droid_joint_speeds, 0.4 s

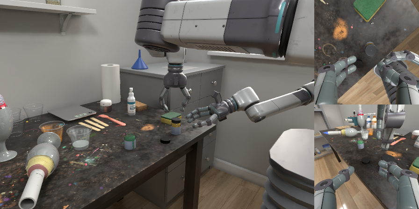R joints 22 57 -59 125 -4 -16 136, 511 -78 79, 61 70 -38, 76 -65 0, 56, tips 0 -38 145, 12 36 146, -12 36 146. L joints 102 6 -104 62 -81 79 -85, 593 -58 124, 0 0 -100, -76 -64 0, 48, tips 0 33 145, 12 -32 146, -12 -32 146. Torso joints 216. Camera 87 656 404, 61 -73 -29, -76 -64 2

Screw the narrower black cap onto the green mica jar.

[-0.62, -1.04, 0.28, -0.07, -1.13, -1.01, 0.29, 0.55, 0.000, 0.000, 0.000, 0.000, -0.001, 0.002, 0.000, 0.000, 0.000, 0.08, 0.06, -0.11, 0.11, 0.08, -0.07, 1.71, 0.61, 0.000, 0.000, 0.000, 0.000, 0.000, 0.000, 0.000, 0.000, 0.000, -0.001]
